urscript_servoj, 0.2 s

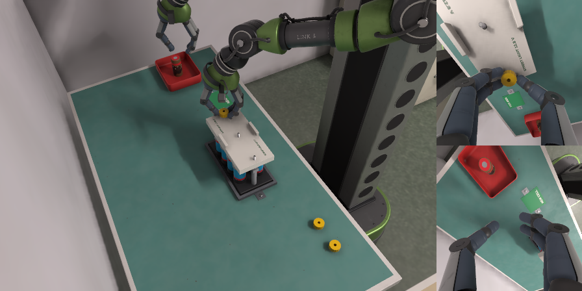R joints 7 -22 104 -22 -47 -145, 368 -287 900, 0 0 -100, -85 53 0, 34, tips 0 -26 145, 12 25 147, -12 25 147. L joints -49 -6 79 -21 -37 -147, 346 -52 834, -1 0 -100, 87 -49 -1, 20, tips 0 20 145, 12 -18 147, -12 -17 146. Torso joints 829. Base. Camera 635 618 1557, -24 -60 -76, -90 43 -6
servoj([0.1212, -0.3822, 1.8137, -0.3864, -0.8200, -2.5260]) # right
rq_move(187) # right
set_thumb([0.000, -0.026, 0.145]) # right
set_index([0.012, 0.025, 0.147]) # right
set_middle([-0.012, 0.025, 0.147]) # right
servoj([-0.8605, -0.1041, 1.3770, -0.3669, -0.6444, -2.5710]) # left
rq_move(214) # left
set_thumb([0.000, 0.020, 0.145]) # left
set_index([0.012, -0.018, 0.147]) # left
set_middle([-0.012, -0.017, 0.146]) # left
set_torso([0.829])
set_base([0.000, 0.000, 0.0000])

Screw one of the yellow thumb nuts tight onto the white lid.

set_thumb([0.000, -0.026, 0.146]) # right
servoj([-0.9471, -0.0470, 1.3190, -0.6960, -0.9526, -1.8675]) # left
rq_move(204) # left
set_thumb([0.000, 0.022, 0.145]) # left
set_index([0.012, -0.020, 0.147]) # left
set_middle([-0.012, -0.019, 0.146]) # left
set_base([0.000, 0.000, -0.0004])
